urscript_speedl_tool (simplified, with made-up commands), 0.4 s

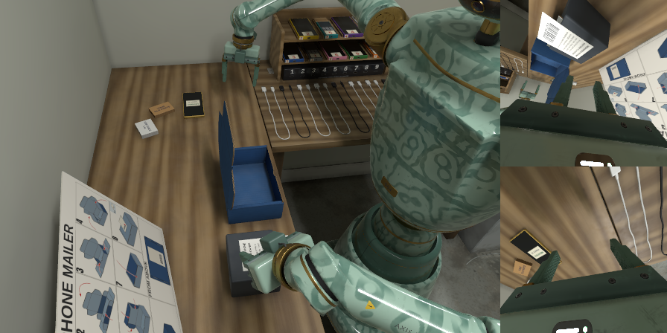R -18 667 1069, -7 99 -14, 99 5 -16, 94. L 28 585 350, -39 70 59, -83 0 -56, 38. Base. Camera 766, 2 71 70, 100 -3 0

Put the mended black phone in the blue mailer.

right: speedl(in_tool([0.115, -0.037, 0.067, -0.16, 0.27, -0.54]), a=5)
right: rq_move(36)
left: speedl(in_tool([0.000, 0.000, 0.000, 0.00, 0.00, 0.00]), a=5)
left: rq_move(166)
set_base([0.000, 0.000, 0.000])
